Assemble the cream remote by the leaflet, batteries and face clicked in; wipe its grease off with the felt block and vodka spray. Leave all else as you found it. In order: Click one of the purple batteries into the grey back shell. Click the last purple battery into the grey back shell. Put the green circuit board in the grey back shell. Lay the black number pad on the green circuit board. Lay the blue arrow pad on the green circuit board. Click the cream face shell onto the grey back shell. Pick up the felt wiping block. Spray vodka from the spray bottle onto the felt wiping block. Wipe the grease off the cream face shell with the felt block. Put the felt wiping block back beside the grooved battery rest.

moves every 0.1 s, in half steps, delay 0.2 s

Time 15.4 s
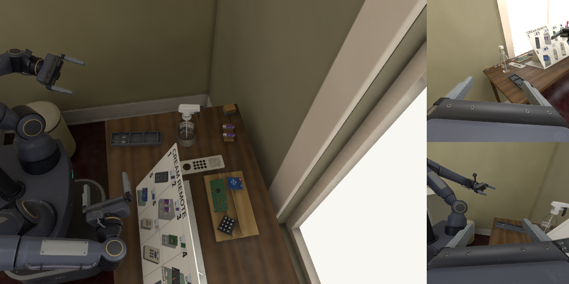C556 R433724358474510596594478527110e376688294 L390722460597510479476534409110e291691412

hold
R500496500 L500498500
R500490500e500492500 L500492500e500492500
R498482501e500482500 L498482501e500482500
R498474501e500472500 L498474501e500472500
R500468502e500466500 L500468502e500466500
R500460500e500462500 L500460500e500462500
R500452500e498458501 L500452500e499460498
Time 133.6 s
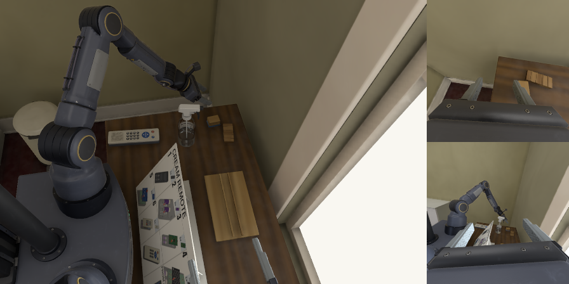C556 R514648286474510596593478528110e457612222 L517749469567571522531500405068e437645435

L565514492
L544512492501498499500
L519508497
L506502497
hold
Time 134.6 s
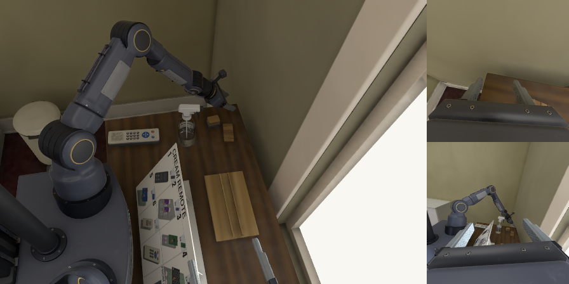C556 R514648286474510596594478528110e457611222 L535752467567571523532500405068e445653436

L493452495500520500500
L496448490500522500500
L493444487500526500500
L491438484501532501500
L489438483500538503500
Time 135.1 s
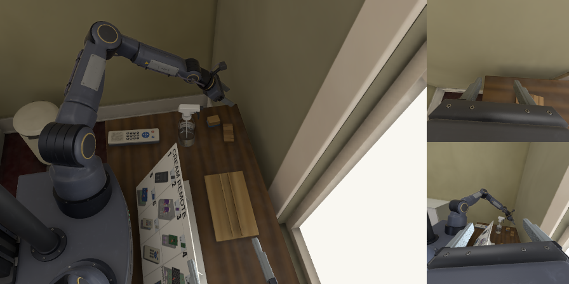C556 R514648286474510596593478528110e457612222 L534742465569572512517500401071e423667445

L488442481500540503500
L487452482500540503500
L487458482501540501500
L487470482501540501500
L487478482500538503500
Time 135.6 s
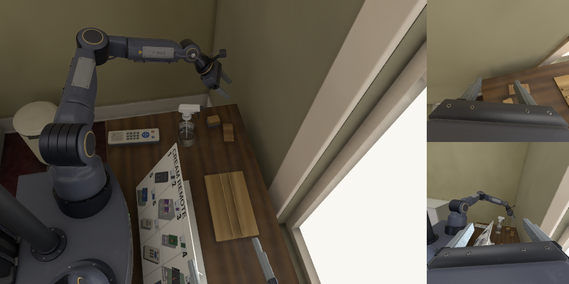C556 R514648286474510596593478528110e457612222 L531728461567573489483500401071e417674446

L487484482500540503500
L485492484501538501500
L485500484503538503500
L482508484503538503500
L485518484503538503500
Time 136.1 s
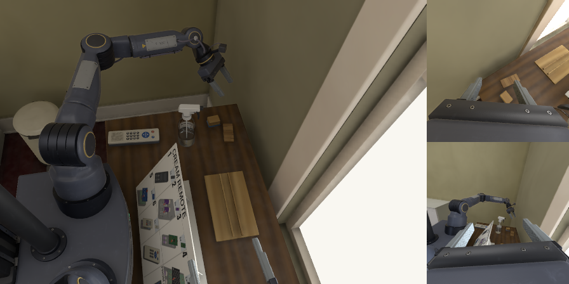C556 R514648286474510596593478528110e457612222 L527724457558575467451500413071e422678446

L482526486503538503500
L484534485503538503500
L482542486501538501500
L482552486501538501500
L482560486503540503500
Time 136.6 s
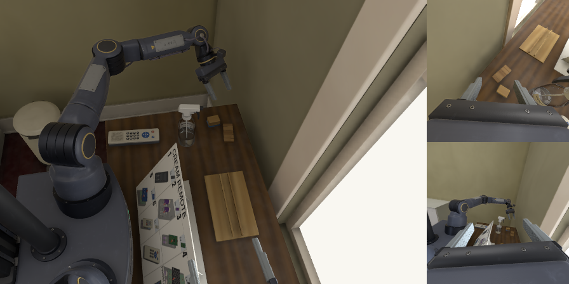C556 R514648286474510596593478528110e457612222 L523732454540577450422500438071e431684445

L482568486504538502500
L482578486504538502500
L483572491504530502500
L490554493501520501500
L494530497501510501500
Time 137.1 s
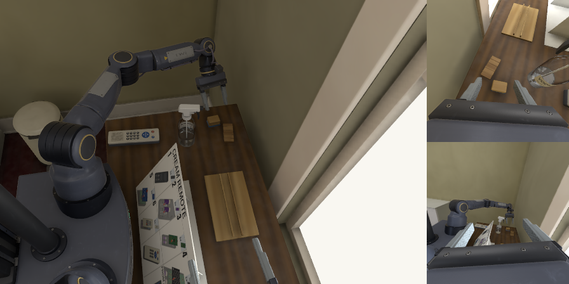C556 R514648286474510596594478528110e457611222 L519750451521578442406500466071e442693442

L496514498
hold
hold
L499498496
L502506487
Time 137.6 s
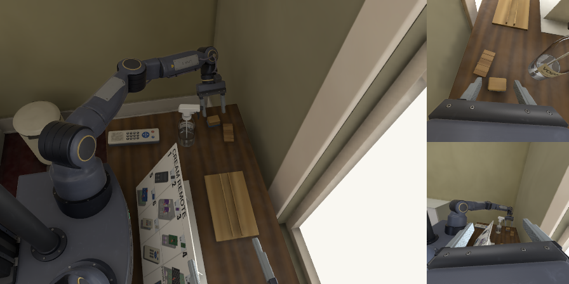C556 R514648286474510596593478528110e457611222 L518755451518579441404500471071e444695441

L504518480
L504534480500500497500
L503544486
L499540493
L500528497
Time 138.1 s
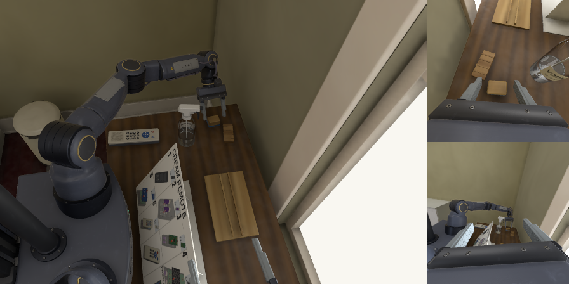C556 R514648286474510596593478528110e457611222 L519760447519579441404501470071e444699440

L499512499
hold
hold
L499498499
R499498499500500500474 L499498499500500500467
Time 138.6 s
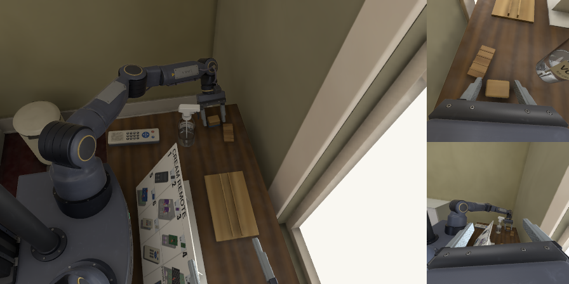C556 R514647286474510596594478528110e457611222 L519765447519579441404501470071e444701440

hold
hold
hold
hold
hold
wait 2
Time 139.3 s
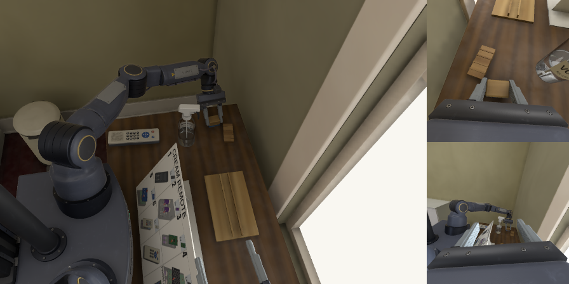C556 R514647286474510596594478528084e457612222 L519765447519579441404501470047e444701440

R496500501 L499496499
R495502515497502500500 L499484499
R493502536493504498500 L497466500503498500500
R487506563489504500500 L496440504506492500500
R483510588484506501500 L495414507511486500500
R483512603482508501500 L493396510515480502500
R481514607480510499500 L491388511520474504500
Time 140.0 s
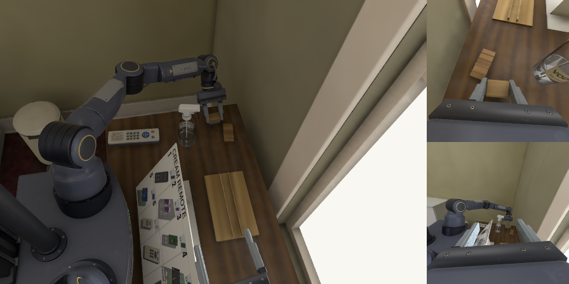C556 R512649296476516596594479527084e455609226 L519756448521580444406501467047e438694443

R483518605480510499500 L491392514522472504500
R483520605480510499500 L491396514524470505500
R484522607482510501500 L490404512524470508500
R483522605482510501500 L488412514524470508500
R483526608480510502500 L487418515524470511500
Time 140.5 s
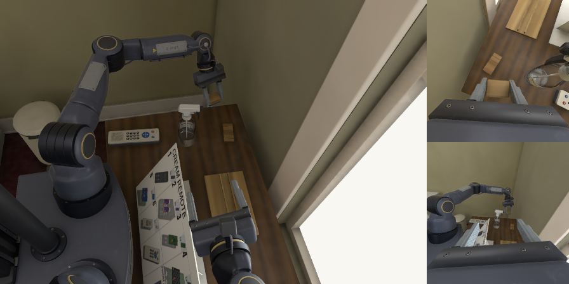C556 R508653324483532593596484523084e457608230 L517729451528590467416506446047e426671445

R484528604482510501500 L487426515522470512500
R484530604482510501500 L487434512522468512500
R483532603482508501500 L487440512522470512500
R483534605483508502500 L482446513522470515500
R484538604481510503500 L482452513519470518500
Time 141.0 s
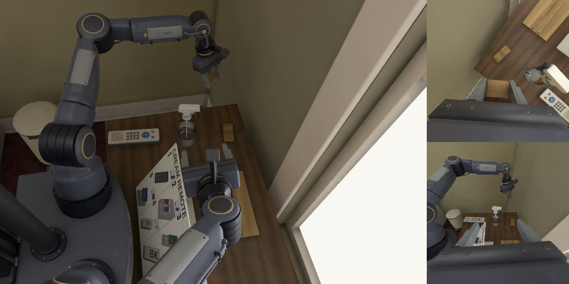C556 R504662355490549587598489517084e472610239 L514709455523597496435513425047e424651440

R486542600481510503500 L483462511519470518500
R483546600483510502500 L483466511519468518500
R484552598483508502500 L483472511518468519500
R485556596483508502500 L483476511516468521500
R486562594486508502500 L481484509515470522500
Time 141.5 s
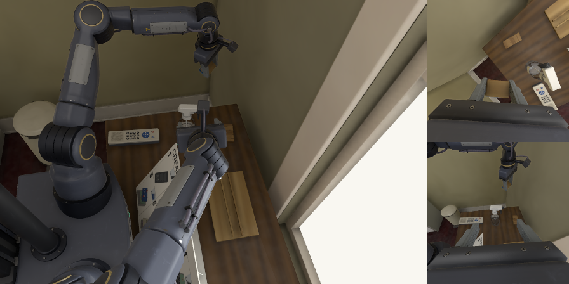C556 R500673382494561579599494511084e480610265 L510700459505598517455517412047e430640434

R485566590486508502500e502526615 L480490508513470523500
R487572583487508504500e501534610 L480498508513470523500
R490576575489506502500 L480504508510470523500
R490586569490506501500 L480510505509470524500
R492590562491506502500 L480516505509470524500
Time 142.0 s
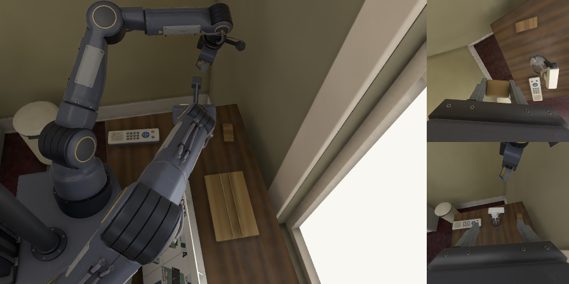C556 R497689403497570572600498506084e480616294 L505698462482595526475521406047e440640431

R494594549494504503500 L480524502507470526500
R496592537496502501500 L480528502506470524500e554526488
R496574522 L483528502505474523500e553520484
R497550511 L486522502503478519500e547518484
R498522504 L490514498
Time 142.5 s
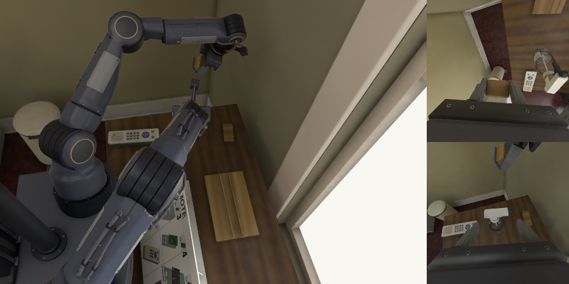C556 R495712417497574567600500503084e481629312 L501704464455586523496523403047e453646429

hold
L497498497500500500500
R497498497
hold
hold
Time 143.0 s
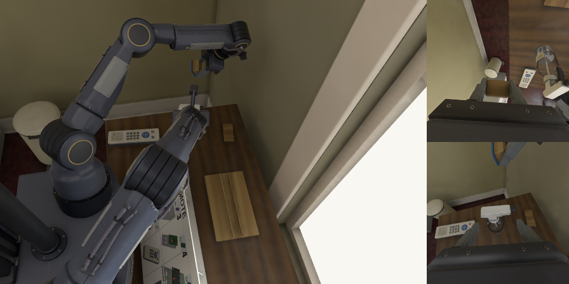C556 R495717418498574567600500503084e482631314 L499707464448583520502524403047e456647428

hold
R499496496
R497496494 L497496497
hold
hold
hold
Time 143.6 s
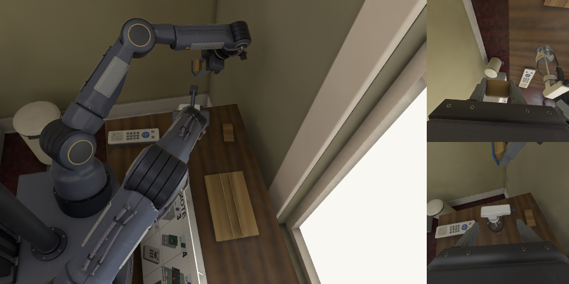C556 R495717418498574567600500503084e482631314 L499707464448583520502524403047e456647428

R498508507
R498518515
R497534527
R500544535 L497498497
R500546535
R499538531
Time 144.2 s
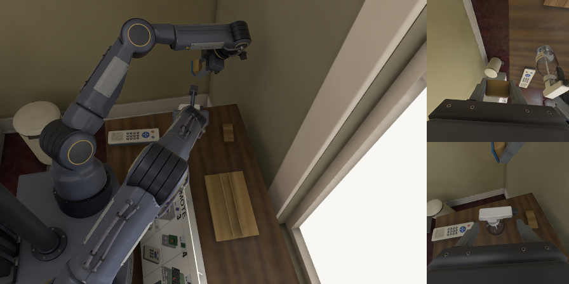C556 R495725424498574567600500503084e482637319 L499707464448583520502524403047e456647428

R499526523
R498518515
R498506507
hold
hold
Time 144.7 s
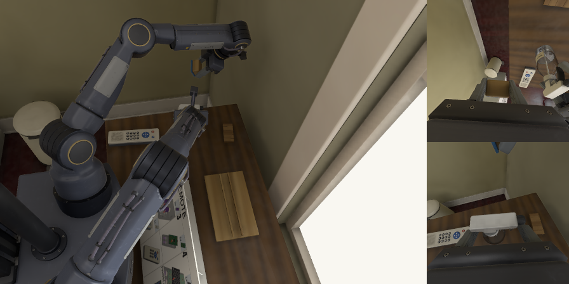C556 R495730429498574567600500503084e481644325 L499707464448583520502524403047e456647428

hold
R499498496499502499475
hold
R497498497500500500500
R499498499
hold
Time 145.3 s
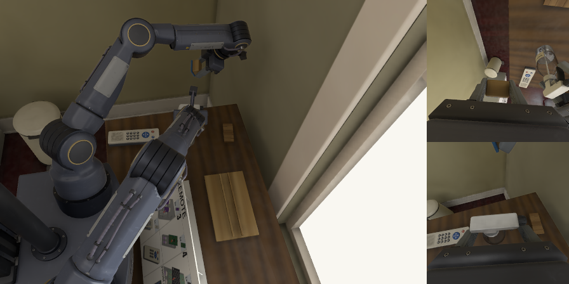C556 R495730429498575567600500503067e481644325 L499707464448583520502524403047e456647428

hold
hold
R499498499500500500495
R499492499
R500484497
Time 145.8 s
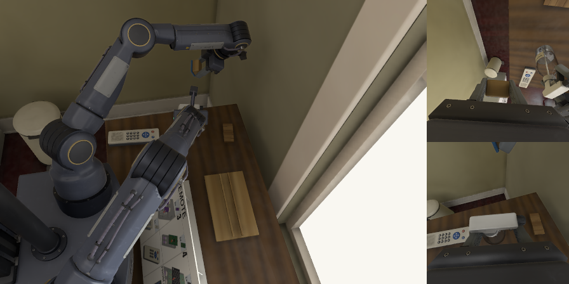C556 R495730429498575566600500503061e481644325 L499707464448583520502524403047e456647428

R497470497 L501498486
R490458495501502499500 L504498469e508486488
R475452493501504499500 L511498444e509478481
R457454488500508500500 L516496417e512476478
R447466486500512500500 L519496399e517472471
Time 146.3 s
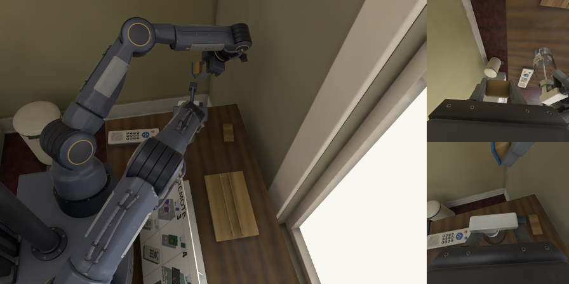C556 R492722429500575567600500501061e477639324 L501707456448583520502524403047e457644426

R444478486500512500500 L520498389e521474467
R454488488500510500500 L520498389
R468492492500506500500 L522500393e528486469
R480496493 L518500410e528484466
R492496494500502500500 L514498433
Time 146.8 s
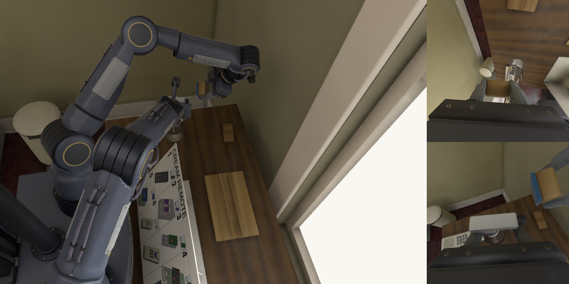C556 R481718427505575566600500493061e464630324 L506707432448583520501524403047e461638418

L506498459
L501498483500500500500
hold
R499498499
L499498496
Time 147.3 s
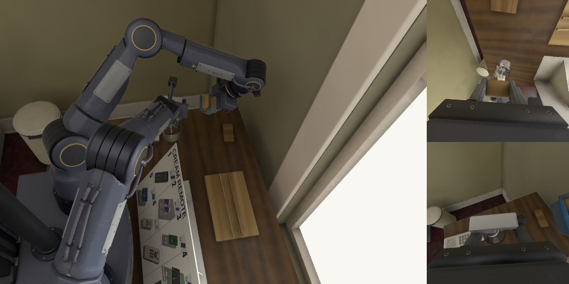C556 R480718426505575566600500492061e463629324 L508707423448583520502524403047e464636414

R497498497503500500490
hold
R499496496500500500500
R499496499
hold
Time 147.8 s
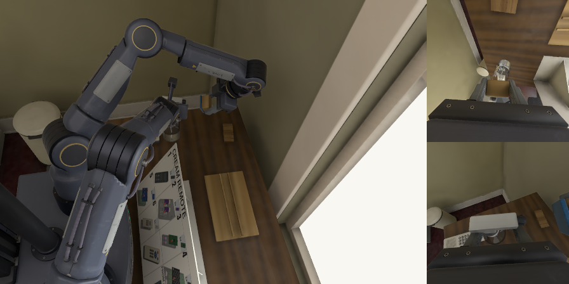C556 R480718426505574567600500492061e463629324 L508707422448583520501524403047e464636414

R497498497500500500490
R499496496500500500490
R499496496500500500490
R499498499501500501490
R499498499501500501490
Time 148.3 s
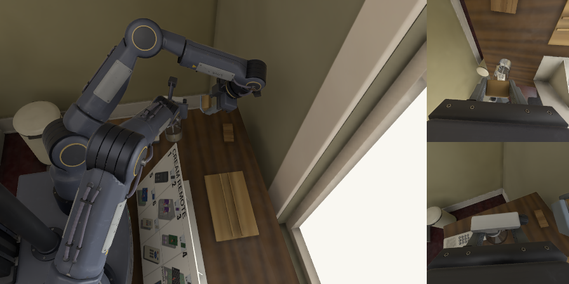C556 R480718426505575566600500492054e463629324 L508707422448583520501524403047e464636414

hold
hold
hold
hold
R497498497501500499510 L494500517500502497500
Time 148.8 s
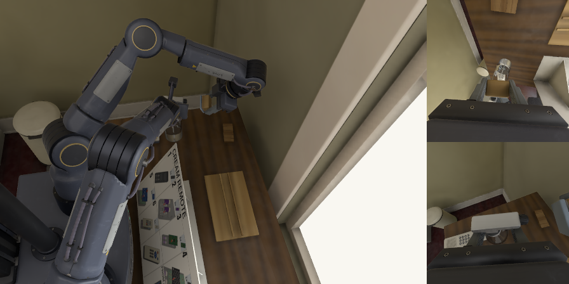C556 R480718426505575566600501492053e463629324 L508707422448583520501524403047e464636414

R497498497501500499506 L490504539500506494500
L483510567499512490500
R499496499 L478514588499516484500
L472518602498520483500
L469518605497522481500
